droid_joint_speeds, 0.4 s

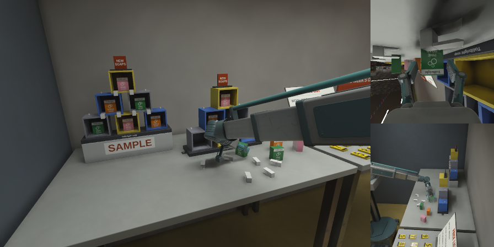R joints -11 71 110 112 -59 -71 100, 753 -48 44, 31 -76 -57, 93 38 0, 67. Torso joints 706. Base. Camera 77 427 400, 92 -28 -27, -30 -95 -4

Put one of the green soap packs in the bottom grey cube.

[0.00, 0.00, 0.001, 0.001, 0.00, 0.00, 0.00, 0.51, 0.000, 0.000, 0.000, 0.000]
